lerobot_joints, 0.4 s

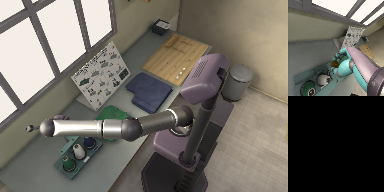R joints -66 63 -55 44 11 84 86, 570 391 265, 0 2 -100, 61 -79 -2, 22, tips 15 28 124, 24 64 125, 6 66 125, -10 43 56, -22 41 51. Torso joints 711. Base. Camera -122 676 1363, 32 -51 -79, -84 -54 1
{"j1.pos": -65.9, "j2.pos": 62.8, "j3.pos": -55.0, "j4.pos": 44.3, "j5.pos": 11.0, "j6.pos": 84.1, "j7.pos": 85.8, "grip.pos": 23, "thumb_x.pos": 14.9, "thumb_y.pos": 27.7, "thumb_z.pos": 124.5, "index_x.pos": 24.4, "index_y.pos": 64.2, "index_z.pos": 125.4, "middle_x.pos": 5.9, "middle_y.pos": 65.8, "middle_z.pos": 125.4, "ring_x.pos": -10.4, "ring_y.pos": 43.0, "ring_z.pos": 55.8, "little_x.pos": -21.9, "little_y.pos": 41.5, "little_z.pos": 50.6, "t1.pos": 710.8, "forward.pos": 0.0, "left.pos": 0.0, "turn_left.pos": 0.0}

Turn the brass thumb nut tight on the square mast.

{"j1.pos": -70.1, "j2.pos": 55.6, "j3.pos": -52.2, "j4.pos": 58.5, "j5.pos": 8.2, "j6.pos": 65.6, "j7.pos": 68.6, "grip.pos": 25, "thumb_x.pos": 14.9, "thumb_y.pos": 25.5, "thumb_z.pos": 124.5, "index_x.pos": 24.3, "index_y.pos": 66.2, "index_z.pos": 125.3, "middle_x.pos": 5.9, "middle_y.pos": 67.8, "middle_z.pos": 125.4, "ring_x.pos": -10.2, "ring_y.pos": 42.4, "ring_z.pos": 55.9, "little_x.pos": -21.5, "little_y.pos": 41.5, "little_z.pos": 50.5, "t1.pos": 710.9, "forward.pos": 0.1, "left.pos": 0.0, "turn_left.pos": 0.0}
